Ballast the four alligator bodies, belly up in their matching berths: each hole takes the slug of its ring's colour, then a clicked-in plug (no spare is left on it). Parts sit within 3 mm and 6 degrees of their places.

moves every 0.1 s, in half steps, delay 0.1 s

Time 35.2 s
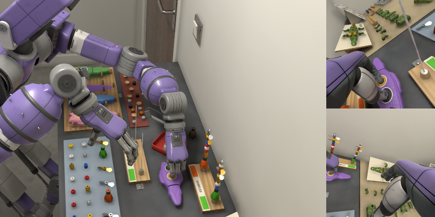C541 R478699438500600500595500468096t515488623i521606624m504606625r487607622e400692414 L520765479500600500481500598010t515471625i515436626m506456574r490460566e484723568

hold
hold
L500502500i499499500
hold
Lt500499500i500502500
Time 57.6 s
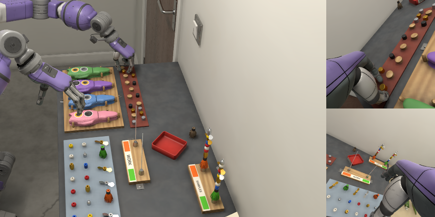C541 R438699480500600500600500493096t515488623i521606624m504606625r487607622e369692436 L472769621500600500405500532014t515473625i515433626m507457574r490460566e381719659

hold
Lt500493500i500506500
hold
Lt500493500i500506500
Lt500494500i501506500
Lt500498500i501506500
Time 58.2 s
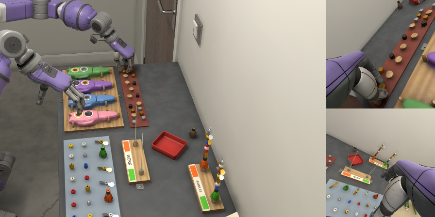C541 R438699480500600500600500493096t515488623i521606624m504606625r487607622e369692436 L472769621500600500405500532005t515467625i515439626m507457574r490460566e381719659

Lt501495498i501504498
Lt501490497i501508497m500500498r500499498
Lt502486495i502511495m500500497r500500497
L500488500t501487496m500500497r500500497
L500464500t501487496i502512496m500500497r500500497
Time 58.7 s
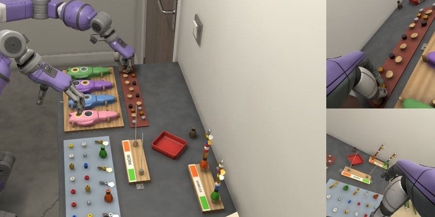C541 R438699480500600500600500493096t515488623i521606624m504606625r487607622e369692436 L472769621500600500405500532002t515465625i516441625m507457573r490459564e381719659

L486444488m500500497r500500497
L460438465m500500497r500500497
L433446441
L415460424m500500497r500499497
L406474416
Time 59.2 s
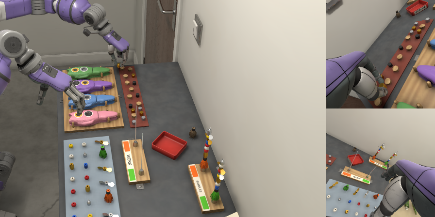C541 R438699480500600500600500493096t515488623i521606624m504606625r487607622e369692436 L465757615500600500405500532002t515465625i516441625m507456568r490460560e379716662

L402480411m500500497r500499498
L405486415e498494501
L411496420m500499497r500499499e506498498
L435514439
L464536467
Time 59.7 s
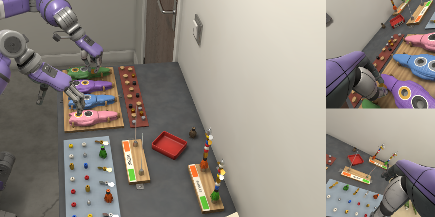C541 R438699480500600500600500493096t515488623i521606624m504606625r487607622e369692436 L441752593501600500405501531002t515465625i516441625m507456564r490458557e376714664

L486538488
L496522498498502501500
L500506500
hold
hold
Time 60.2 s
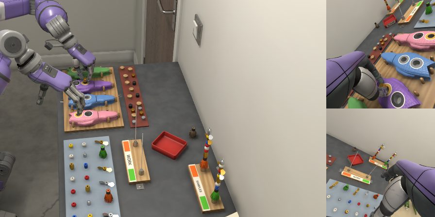C541 R438699480500600500600500493096t515488623i521606624m504606625r487607622e369692436 L436758589500600500405500532002t515465625i516441625m507455563r490458556e376717663

L500504500
L500508500
L498512501
L500512500
L500508500
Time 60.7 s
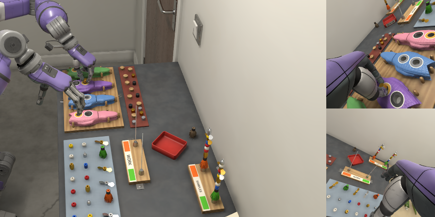C541 R438699480500600500600500493096t515488623i521606624m504606625r487607622e369692436 L436759589500600500405500532002t515465625i516441625m507455563r490458556e376717663

hold
hold
Lt501491497i501509497r500499499
Lt500497499i500503499r500499500
Lt500501500i500499500r500501500
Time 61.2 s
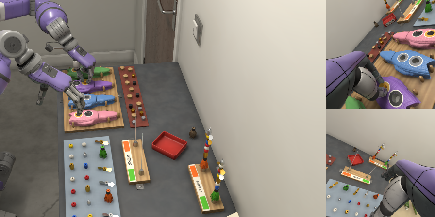C541 R438699480500600500600500493096t515488623i521606624m504606625r487607622e369692436 L436760589500600500405500532002t515465625i516440625m507455563r490457556e376718663

Lt500501500i500499500r500501501
Lt500502500i500498500
Lt500502500i500498500
Lt500507500i500495500m500500502r500500501
Lr500501505
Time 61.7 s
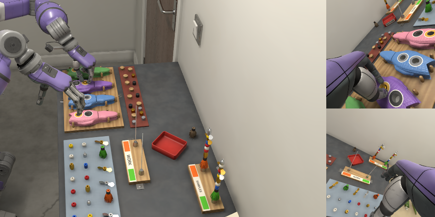C541 R438699480500600500600500493096t515488623i521606624m504606625r487607622e369692436 L436760589500600500405500532006t515468625i516438626m507455563r490458557e376718663

Lt500504500i499497500m500501507r500501505
Lm500500506r500501506
L500496500r500501505
L502474499m499499503
L511454494
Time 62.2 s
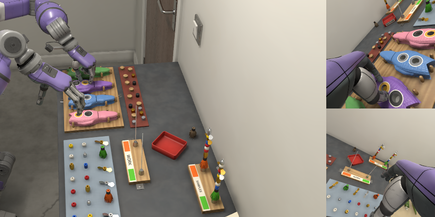C541 R438699480500600500600500493096t515488623i521606624m504606625r487607622e369692436 L436760589500600500405500532014t515473625i515433626m507456570r490459564e376718663

L547460476m500500502
L587480455m500500502e573504440
L613502439e585510420
L623514436e582512410
L621520438m500501501e574514404
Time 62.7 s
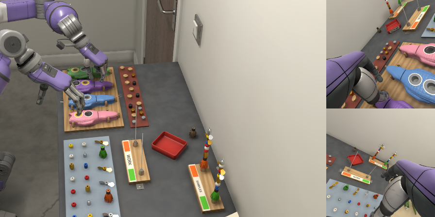C541 R438699480500600500600500493096t515488623i521606624m504606625r487607622e369692436 L452753581499600500405500532014t515473625i515433626m506456573r490460566e389717653

L620522439e568508398
L610538442
L591550451
L555558472
L521556491
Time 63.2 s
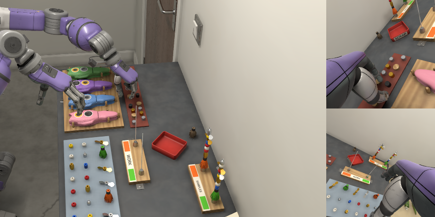C541 R438700479500600500600500493096t515488623i521606624m504606625r487607622e369692436 L480761566499600500405499532013t515473625i515433626m506457574r490460566e405720628

L503540500
hold
hold
hold
Lt500496500i500504500
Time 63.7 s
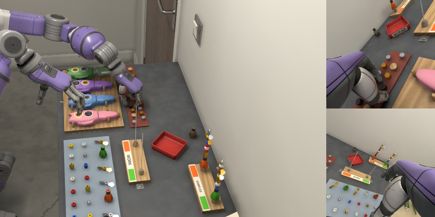C541 R438699480500600500600500493096t515488623i521606624m504606625r487607622e369692436 L483769565500600500405500532013t515473625i515433626m506457574r490460566e405724625

Lt500494500i500506500
Li500506500
Lt500495500i501507500
Lt500495500i501507500
Lt500499499i500503499
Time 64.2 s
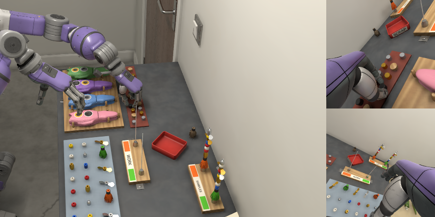C541 R438699480500600500600500493096t515488623i521606624m504606625r487607622e369692436 L483769565500600500405500532004t515467625i515440626m506457574r490460566e405724625

Lt501494498i501506498
Lt501490496i502510496m500500497r500500497
L500496500t501487496i502512496
L500478500m500500497r500500497
L496456498m500500497r500500497
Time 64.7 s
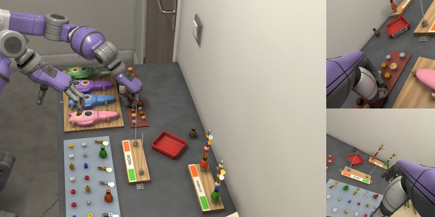C541 R438699480500600500600500493096t515488623i521606624m504606625r487607622e369692436 L483769565500600500405500532002t515467624i516442626m506456571r490460563e405724625

L476440486m500500497
L451438470t502488497m500500497r500500497e503474513
L425450452e500480513
L404468443m500500497r500499497
L395478438
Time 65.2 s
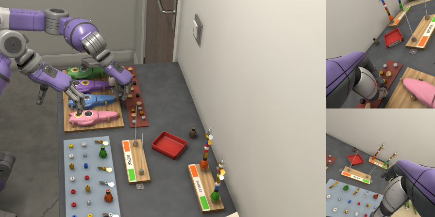C541 R438699480500600500600500493096t515488623i521606624m504606625r487607622e369692436 L471755558501600500405501532002t515466624i516442626m506456567r490460559e405719627

L395482438
L405492440m500500497r500499499
L418508450e507506477
L450528468
L479536486m500499499r499499499
